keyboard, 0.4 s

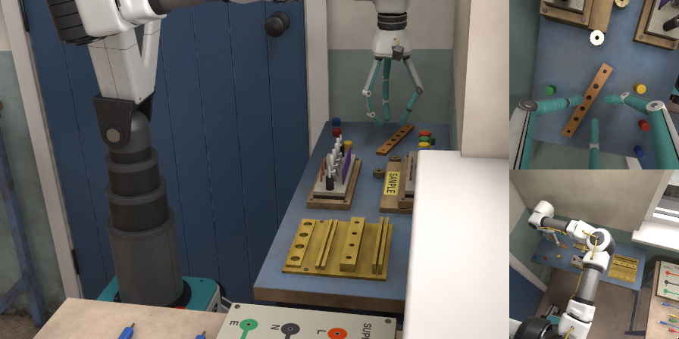R 260 515 1374, -1 100 0, -85 -1 52, 40, tips 0 -26 200, 23 13 200, -22 13 200. Base. Camera 569, -3 41 91, 100 7 0

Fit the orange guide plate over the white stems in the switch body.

> d4 f13 w4 x1
